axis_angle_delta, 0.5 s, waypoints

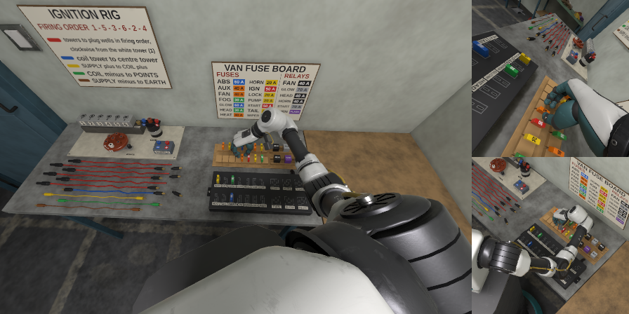R 475 -260 59, 0 0 -100, 45 89 0, 15, tips 15 32 124, 24 62 126, 6 62 126, -10 40 66, -22 39 60. Base. Head -25 55. Camera 57 -35 720, 52 -24 -82, -42 -91 0

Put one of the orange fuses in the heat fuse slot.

position: 0.0 0.0 -1.5; rotation: 0.20 -0.08 -0.98 0.9; gripper: 1.5; thumb: 0.0 0.1 0.0; index: 0.0 0.0 0.0; middle: 0.0 0.0 0.0; ring: 0.0 0.0 0.0; little: 0.0 0.0 0.0
base: 0.0 0.0 0.0
head: -0.2 -0.2
